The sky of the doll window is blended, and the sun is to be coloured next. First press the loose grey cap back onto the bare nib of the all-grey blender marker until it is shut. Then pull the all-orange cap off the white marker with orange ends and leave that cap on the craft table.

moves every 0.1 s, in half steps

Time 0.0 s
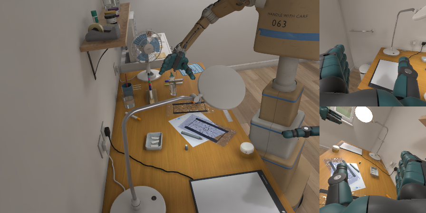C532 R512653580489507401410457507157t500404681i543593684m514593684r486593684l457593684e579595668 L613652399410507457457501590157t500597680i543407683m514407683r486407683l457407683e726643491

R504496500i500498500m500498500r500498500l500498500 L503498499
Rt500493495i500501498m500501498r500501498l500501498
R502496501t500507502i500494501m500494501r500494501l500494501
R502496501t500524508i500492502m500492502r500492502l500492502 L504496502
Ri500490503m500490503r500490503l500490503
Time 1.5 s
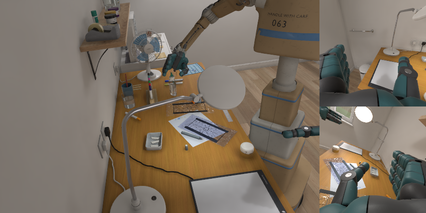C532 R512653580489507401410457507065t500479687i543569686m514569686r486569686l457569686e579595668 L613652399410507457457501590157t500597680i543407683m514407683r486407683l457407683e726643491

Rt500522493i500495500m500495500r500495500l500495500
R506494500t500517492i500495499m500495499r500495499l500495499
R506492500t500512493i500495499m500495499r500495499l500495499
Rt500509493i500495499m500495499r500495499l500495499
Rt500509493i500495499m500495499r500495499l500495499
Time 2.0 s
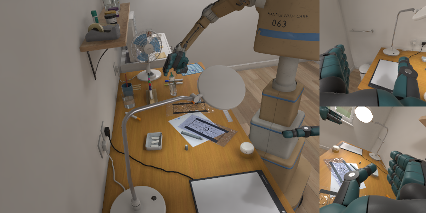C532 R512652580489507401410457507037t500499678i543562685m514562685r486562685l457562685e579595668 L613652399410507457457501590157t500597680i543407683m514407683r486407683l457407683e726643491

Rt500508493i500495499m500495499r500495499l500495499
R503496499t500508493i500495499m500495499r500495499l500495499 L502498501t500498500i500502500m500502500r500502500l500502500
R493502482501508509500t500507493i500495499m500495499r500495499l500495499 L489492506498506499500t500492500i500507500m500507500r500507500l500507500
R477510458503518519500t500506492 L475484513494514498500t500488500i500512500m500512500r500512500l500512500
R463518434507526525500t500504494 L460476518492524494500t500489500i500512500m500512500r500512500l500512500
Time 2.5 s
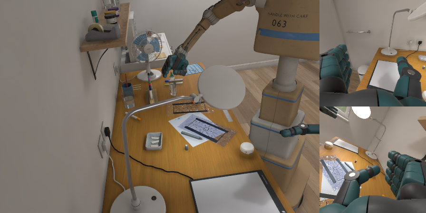C532 R508654574480507402415449514020t500509668i543555684m514555684r486555684l457555684e580598667 L609650401407507464464504593147t500588681i543416684m514416684r486416684l457416684e724643489

R454520420510532528500 L452472526490530494500t500490500i500511500m500511500r500511500l500511500
R450520414515536530500 L448468530490532492500t500490499i500511500m500511500r500511500l500511500
R450520414520538530500 L451468534489534489500t500490499i500511500m500511500r500511500l500511500
R454520413529538525500 L454466537486538487500t500490500i500511500m500511500r500511500l500511500
R460520414535538521500 L457466540486540487500t500489500i500511500m500511500r500511500l500511500
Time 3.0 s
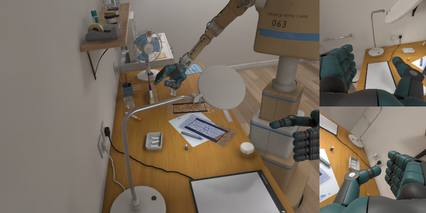C532 R494661550448514416438426526018t500511665i543555684m514555684r486555684l457555684e584615657 L595642410401513493495517598116t500574681i543433684m514433684r486433684l457433684e716640478

R478516434531528513500 L469472533489532489500t500489500i500511500m500511500r500511500l500511500
R492508462521516507500 L485482520492522492500t500489500i500511500m500511500r500511500l500511500
R497500481516510504500 L494486515494516493500t500489500i500511500m500511500r500511500l500511500
R503500482514506502500 L494486515495514496500t500489500i500511500m500511500r500511500l500511500
R508500482515506500500 L492486514495512496500t500489500i500512500m500512500r500512500l500512500
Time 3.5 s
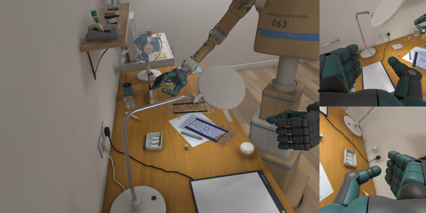C532 R490665540436525427445419520018t500511665i543555684m514555684r486555684l457555684e587625647 L590639416402520510514523596085t500560681i543449684m514449684r486449684l457449684e711637471

R506502481517506501500 L493490512496512494500t500489500i500512500m500512500r500512500l500512500
R501500477516506503500 L495488513496512494500t500489500i500512500m500512500r500512500l500512500
R509508463527506498500 L492484518490520492500t500489500i500513500m500513500r500513500l500513500
R525516441542504494500 L490476528487532486500t500488500i500513500m500513500r500513500l500513500
R547518431552498489500 L494470530484538480500t500488500i500506500m500506500r500506500l500506500
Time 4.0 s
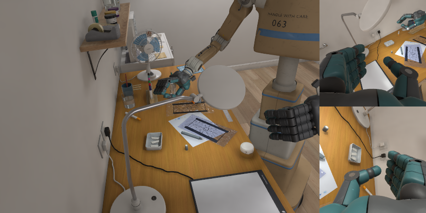C532 R493669529434544440445417500018t500511665i543554684m514554684r486554684l457554684e588633637 L587635422408530527535528589052t500546681i543468684m514468684r486468684l457468684e705633465

R564516431554490486500 L502470527483538478500t500488500i500506500m500506500r500506500l500506500
R576510443553480483500 L508472523485534479500t500487500
R586504451550472480500 L513472521486530481500t500497499i500503499m500503499r500503499l500503499
R590498462543468479500 L516472518486528481500t500490497i500506499m500506499r500506499l500506499
R592492467539464480500 L519472512488526482500t500495500i500501500m500501500r500501500l500501500
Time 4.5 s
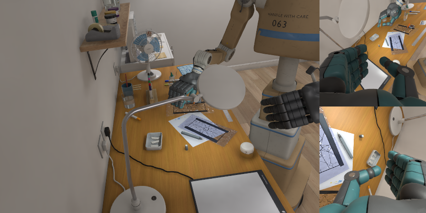C532 R515672515454576454440436453018t500511665i543554684m514554684r486554684l457554684e590643613 L589629427426551545564530571034t500534680i543474683m514474683r486474683l457474683e695624454

R586488476536464481500 L518476508490522483500t500493499i500502500m500502500r500502500l500502500
R577486482529468482500 L519478506491518485500t500489497i500504499m500504499r500504499l500504499
R563486490524472484500 L516480504494516489500t500499500i500499500m500499500r500499500l500499500
R550488495518478488500 L514484504495512491500
R530492500510486491500 L509490504496506494500
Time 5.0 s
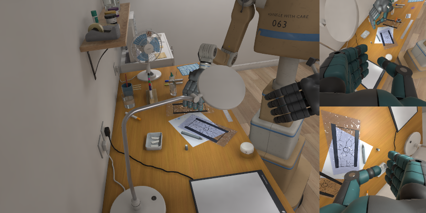C532 R533669511475590464449456426018t500511665i543554684m514554684r486554684l457554684e590645598 L594625428439561551576527559029t500528679i543474683m514474683r486474683l457474683e690617448

R513496501504494495500
hold
hold
L501496503
R501498503
hold
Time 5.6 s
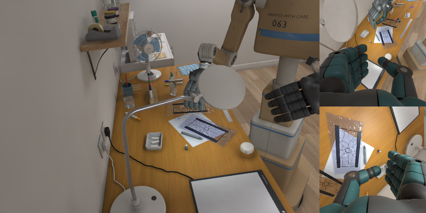C532 R533669511477591465450458425018t500511665i543554684m514554684r486554684l457554684e589645597 L594625428440562551576526559030t500530680i543473683m514473683r486473683l457473683e689617448

R500500504 L503494503
L502492505
L502494505
L503496503500502500500
hold
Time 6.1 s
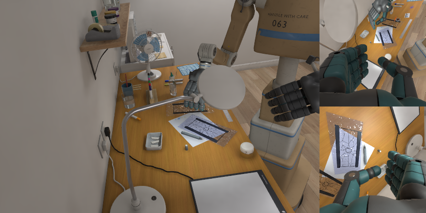C532 R533669511477591465449458425018t500511665i543554684m514554684r486554684l457554684e589645598 L594624429440562551577526559031t500530680i543473683m514473683r486473683l457473683e689617448

hold
R501502503 L501502503
R501512503e495514491 L501512503e492512499
R501526503e493530491 L501526503e493528497
R502538501e495542491 L502540501e494540498
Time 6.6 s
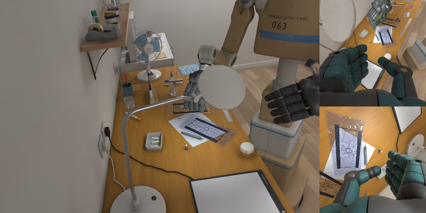C532 R533673511477591465449458425018t500511665i543554684m514554684r486554684l457554684e589648598 L594628429440562551577526558031t500530680i543473683m514473683r486473683l457473683e689620448

R500548500e499544493 L502548501e494542500
R501552503e500544494 L503550503e495544502
R501544503e499542493 L503544503e494542500
R502536501e495542491 L501538503e493538497
R502538501500500500500e495542491 L502540501e493538497
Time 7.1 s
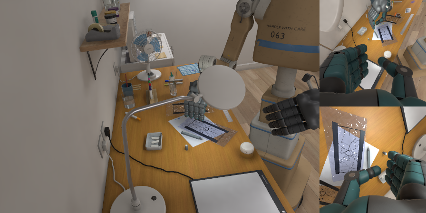C532 R533686511477591465449458425018t500511665i543554684m514554684r486554684l457554684e590660598 L594641429440562551577526558031t500530680i543473683m514473683r486473683l457473683e689632448

R501540503e496542494 L502540501e493538497
R501538503e494540493 L502538501e493538497
R501538503e496540494 L501536503e493538497
R502538501e496540494 L501536503e493538497
R502538501e494540493 L501536503e493538497
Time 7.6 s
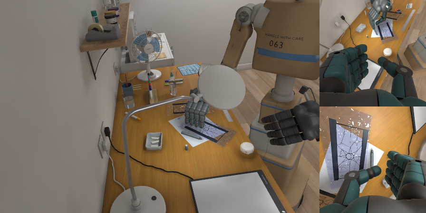C532 R533697511477591465449458425018t500511665i543554684m514554684r486554684l457554684e589671598 L594652428440562551577526558031t500530680i543473683m514473683r486473683l457473683e689644448

R502536501e494540493 L501536503e493538497
R499530502e490538494 L501530503e493536495
R499518502e485532494 L501518503e494528493
hold
hold
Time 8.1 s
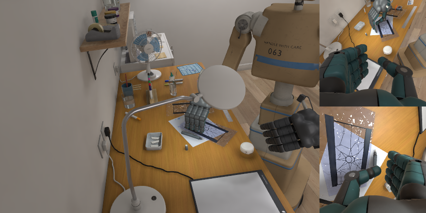C532 R533704511477591465449458425018t500511665i543554684m514554684r486554684l457554684e588680598 L594659429440562551577526558031t500530680i543473683m514473683r486473683l457473683e689652447

L504496502
hold
hold
R502516501
R500536500
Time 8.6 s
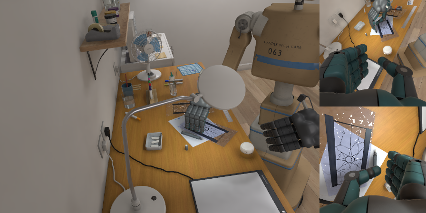C532 R533705511477591465449458425018t500511665i543554684m514554684r486554684l457554684e589680598 L594659428440562551577526558031t500530680i543473683m514473683r486473683l457473683e689652447

R498546499
R497544497 L501496503
R499538497
R500528500
R501514503
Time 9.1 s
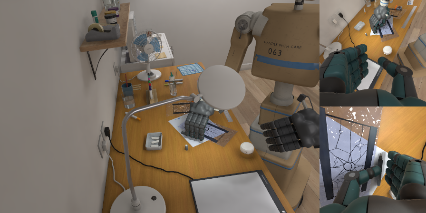C532 R532717510477591465449458425018t500511665i543554684m514554684r486554684l457554684e594681598 L594659428440562551577526558031t500530680i543473683m514473683r486473683l457473683e689652447

hold
hold
R500496500
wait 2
R500496500
hold
R500496500
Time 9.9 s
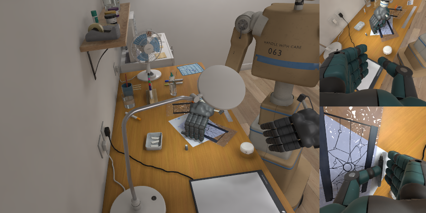C532 R532717510477591465449458425018t500511665i543554684m514554684r486554684l457554684e594681598 L594659428440562551577526558031t500530680i543473683m514473683r486473683l457473683e689652447

hold
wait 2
R502500501
R500504500
R500506500
R500506500
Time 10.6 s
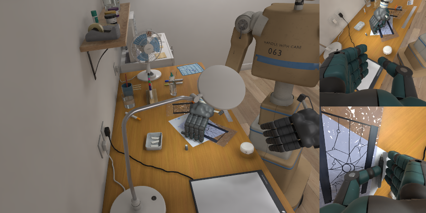C532 R532718510477591465449458425018t500511665i543554684m514554684r486554684l457554684e594681597 L594659428440562551577526558031t500530680i543473683m514473683r486473683l457473683e689652447

R500506500
R500506500
R499506497
R499506497
R500508500t500500501
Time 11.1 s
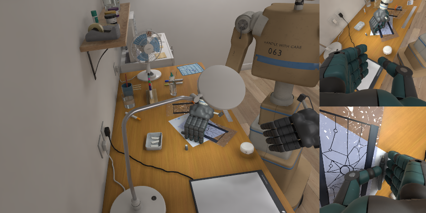C532 R531720509476591465449458425016t500512664i543554684m514554684r486554684l457554684e594681597 L594659428440562551577526558031t500530680i543473683m514473683r486473683l457473683e689652447

R501496503t500498503
R502498505t500497504
Rt500495505
Rt500497502
hold
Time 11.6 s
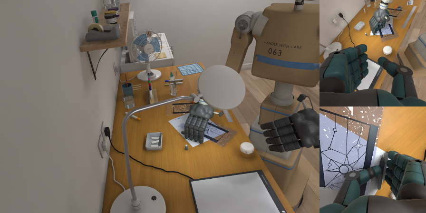C532 R531720509477591465449458425017t500511666i543554684m514554684r486554684l457554684e594681597 L594659428440562551577526558031t500530680i543473683m514473683r486473683l457473683e689652447

Rt500497501
Rt500496500
hold
hold
R501500503
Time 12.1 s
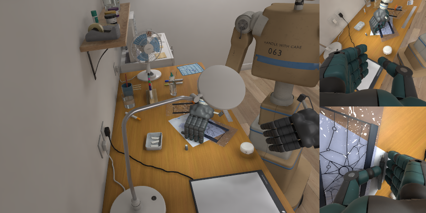C532 R531720509477591465449458425019t500510664i543554684m514554684r486554684l457554684e594681597 L594659428440562551577526558031t500530680i543473683m514473683r486473683l457473683e689652447

Rt500498503
Rt500500503
hold
Rt500502502
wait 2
Rt500498502i500492500m500492500r500492500l500492500
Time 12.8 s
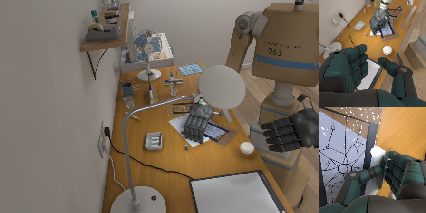C532 R531720509477591465449458425016t500513666i543554684m514554684r486554684l457554684e594681597 L594659428440562551577526558031t500530680i543473683m514473683r486473683l457473683e689652447

Rt500498500i500493500m500493500r500493500l500493500
Rt500496500i500494500m500494500r500494500l500494500
Rt500496499i500495500m500495500r500495500l500495500
Ri500495500m500495500r500495500l500495500
Rt500496500i500495500m500495500r500495500l500495500
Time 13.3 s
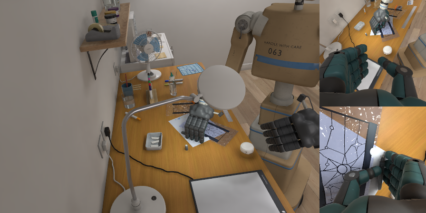C532 R531720509477591465449458425009t500511664i543546684m514546684r486546684l457546684e594681597 L594659428440562551577526558031t500530680i543473683m514473683r486473683l457473683e689652447

Rt500496502i500495500m500495500r500495500l500495500
Rt500498503i500495500m500495500r500495500l500495500
Rt500501502i500495500m500495500r500495500l500495500
Rt500504500i500495500m500495500r500495500l500495500
Rt500504500i500495500m500495500r500495500l500495500
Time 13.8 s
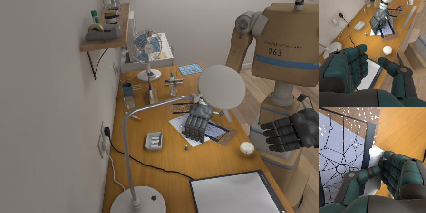C532 R531720509476590465450457425006t500510666i543541684m514541684r486541684l457541684e594681597 L594659428440562551577526558031t500530680i543473683m514473683r486473683l457473683e689652447

Rt500504500
Rt500504500i500495500m500495500r500495500l500495500
Rt500505499
Rt500504498
hold
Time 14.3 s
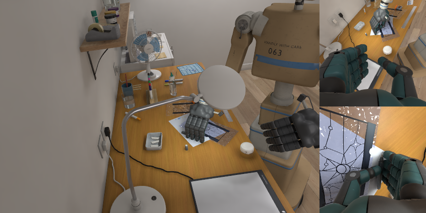C532 R531720509476590464450457425004t500511667i543541685m514541685r486541685l457541685e594681597 L594659428440562551577526558031t500530680i543473683m514473683r486473683l457473683e689652447

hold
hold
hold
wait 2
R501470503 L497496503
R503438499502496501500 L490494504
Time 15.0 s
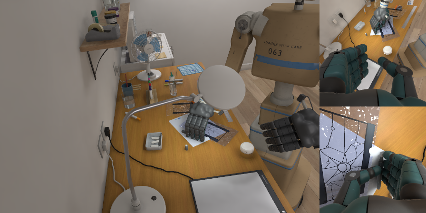C532 R531716509476590465450457425004t500511667i543541685m514541685r486541685l457541685e594681597 L593659428440562551577526558031t500530680i543473683m514473683r486473683l457473683e689652447

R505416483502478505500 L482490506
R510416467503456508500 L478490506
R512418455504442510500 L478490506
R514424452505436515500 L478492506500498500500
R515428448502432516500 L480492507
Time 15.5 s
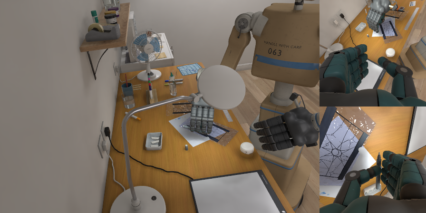C532 R534696499485590459493457410000t500512666i543538685m514538685r486538685l457538685e582678590 L587657430440562551577526559031t500530680i543473683m514473683r486473683l457473683e683651447

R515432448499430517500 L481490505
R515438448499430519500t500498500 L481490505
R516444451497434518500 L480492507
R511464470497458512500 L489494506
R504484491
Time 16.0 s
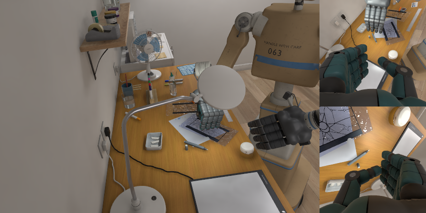C532 R538684487495588453544459420000t500512666i543537684m514537684r486537684l457537684e572673579 L582656430440562551577526559031t500530680i543473683m514473683r486473683l457473683e679650448

Rt500499500
R501496503500500500500i500504499m500504499r500504499l500504499 L503496503
Ri500508501m500508501r500508501l500508501
R502498501
Ri500508501m500508501r500508501l500508501
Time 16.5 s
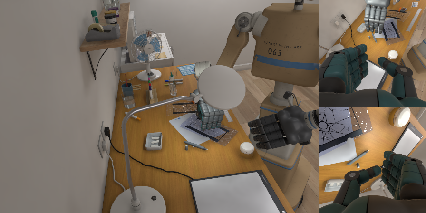C532 R538684487496588453544459420007t500511666i543543685m514543685r486543685l457543685e572672579 L582656431440562551577526559031t500530680i543473683m514473683r486473683l457473683e679650448

Ri500508501m500508501r500508501l500508501
Ri500507500m500507500r500507500l500507500
Ri500506500m500506500r500506500l500506500
Ri500505500m500505500r500505500l500505500
Ri500505499m500505499r500505499l500505499
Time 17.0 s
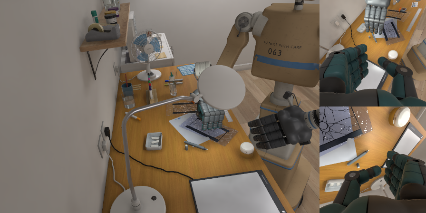C532 R538684487496588453544459420016t500511666i543553685m514553685r486553685l457553685e572672579 L582656431440562551577526559031t500530680i543473683m514473683r486473683l457473683e679650448

Ri500505499m500505499r500505499l500505499
Ri500505499m500505499r500505499l500505499
Ri500505499m500505499r500505499l500505499
Ri500506499m500506499r500506499l500506499
hold
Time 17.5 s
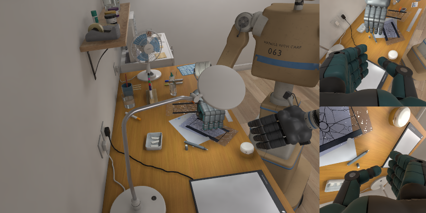C532 R538684487496588453544459420024t500511666i543561684m514561684r486561684l457561684e572672579 L582656431440562551577526559031t500530680i543473683m514473683r486473683l457473683e679650448

hold
hold
R503496503
hold
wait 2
R498510499500518496500
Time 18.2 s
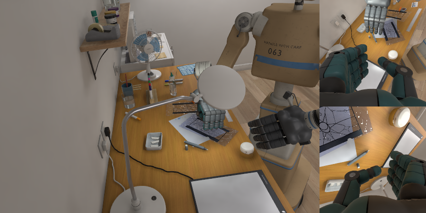C532 R538684488496588453544459420025t500511666i543562684m514562684r486562684l457562684e572673579 L582656431440562551577526559031t500530680i543473683m514473683r486473683l457473683e679650448

R494526500500536489500
R496538500499550482500
R495544502500560480500
R498548504500566480500
R498546504499566482500
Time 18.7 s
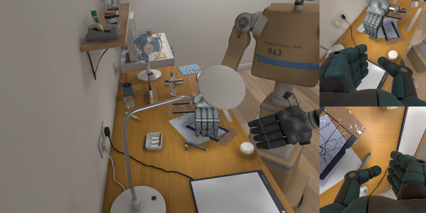C532 R536694488488589457496456410025t500511666i543562684m514562684r486562684l457562684e582677577 L582656431440562551577526559031t500530680i543473683m514473683r486473683l457473683e679650448

R500542506499556487500
R500536506499546491500
R500532504500530494500
R503530503500516496500
R501518503498506499500
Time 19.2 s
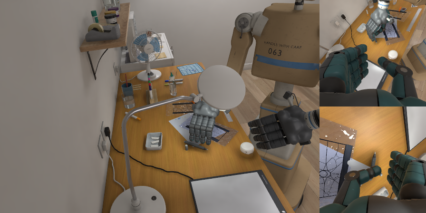C532 R536705489481591462460458419025t500511666i543562684m514562684r486562684l457562684e591679575 L583656431440562551577526559031t500530680i543473683m514473683r486473683l457473683e679650448

hold
hold
hold
R502516501
R504532502500502500500
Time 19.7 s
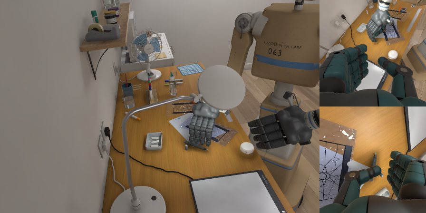C532 R536707488481590462459457419025t500511666i543562684m514562684r486562684l457562684e592679576 L583656431440562551577526559031t500530680i543473683m514473683r486473683l457473683e679650448

R504542502
R501540498
R501534498
R500524500
R500512500
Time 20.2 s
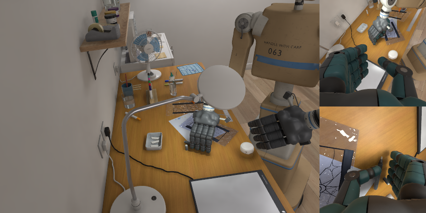C532 R536718488481591462459458419025t500511666i543562684m514562684r486562684l457562684e596680577 L583656431440562551576526559031t500530680i543473683m514473683r486473683l457473683e679650448

R501502503
hold
R501496503
hold
hold
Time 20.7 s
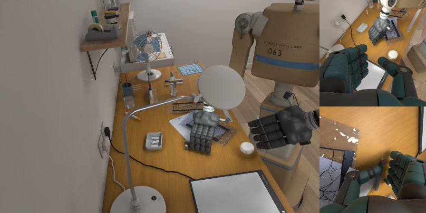C532 R536718488481591462459458419025t500511666i543562684m514562684r486562684l457562684e596681577 L583656431440562551577526559031t500530680i543473683m514473683r486473683l457473683e679650448

hold
R502498501
R502502501
R501506503
R499506502
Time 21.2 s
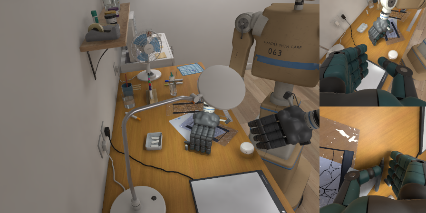C532 R536719488481591462459458419025t500511666i543562684m514562684r486562684l457562684e596681577 L583656431440562551577526559031t500530680i543473683m514473683r486473683l457473683e679650448

R499506502
R502506501
R501496503
Rt500498501
hold
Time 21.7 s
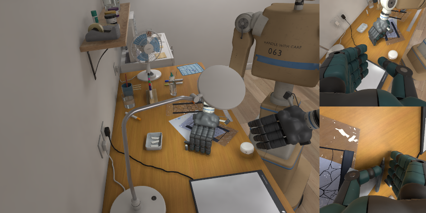C532 R536720488481591462459458419025t500512665i543562684m514562684r486562684l457562684e596681578 L583656431440562551576526559031t500530680i543473683m514473683r486473683l457473683e679650448

R502498501t500499501
hold
hold
hold
R501498503
hold
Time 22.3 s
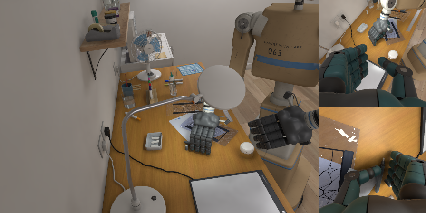C532 R536720488481591462459458419025t500511665i543562684m514562684r486562684l457562684e596681577 L583656431440562551577526559031t500530680i543473683m514473683r486473683l457473683e679650448

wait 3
Ri500492500m500492500r500492500l500492500
hold
Ri500492500m500492500r500492500l500492500
Rt500499501i500493500m500493500r500493500l500493500
Ri500493500m500493500r500493500l500493500
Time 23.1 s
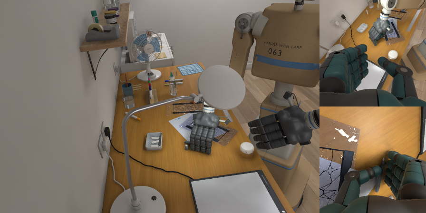C532 R536720488481591462459458419017t500511665i543553684m514553684r486553684l457553684e596681578 L583656431440562551577526559031t500530680i543473683m514473683r486473683l457473683e679650448

Ri500494500m500494500r500494500l500494500
Ri500494500m500494500r500494500l500494500
Rt500498501i500495500m500495500r500495500l500495500
Ri500495500m500495500r500495500l500495500
Ri500495500m500495500r500495500l500495500
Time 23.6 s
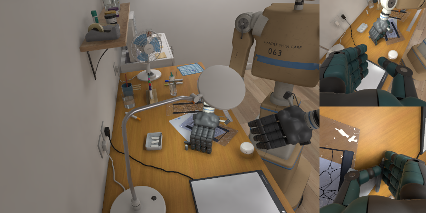C532 R536720488481591462459458419008t500511665i543545684m514545684r486545684l457545684e596681577 L583656431440562551577526559031t500530680i543473683m514473683r486473683l457473683e679650448

Ri500496501m500496501r500496501l500496501
Ri500496501m500496501r500496501l500496501
Rt500499501
Rt500500501i500495500m500495500r500495500l500495500
Rt500501500
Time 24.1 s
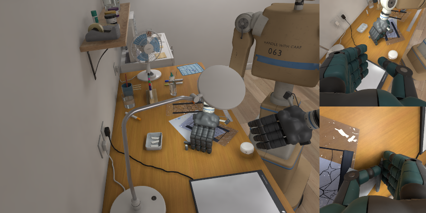C532 R536720488480590462459457420006t500510666i543541685m514541685r486541685l457541685e596681578 L583656431440562551576526559031t500530680i543473683m514473683r486473683l457473683e679650448

Rt500503499
Rt500504498
Rt500505497
hold
hold
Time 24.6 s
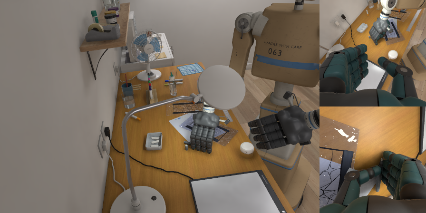C532 R536720488480590462459457420004t500511666i543540685m514540685r486540685l457540685e596681578 L583656431440562551576526559031t500530680i543473683m514473683r486473683l457473683e679650448

hold
hold
hold
R501496503
R503468503 L498496504
R502436501502496501500 L496494505
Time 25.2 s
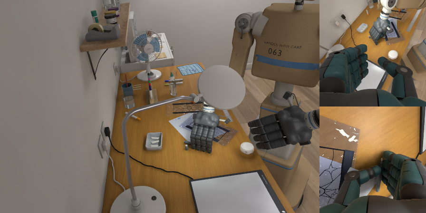C532 R536718488481591462459458419004t500511666i543540685m514540685r486540685l457540685e596681577 L582656431440562551577526559031t500530680i543473683m514473683r486473683l457473683e679650448

R505422487502474505500 L491492505
R508428475502450512500 L490494504
R511438468502434516500 L488494503
R512446466501428518500 L488494503
R513450464499426519500 L489492506
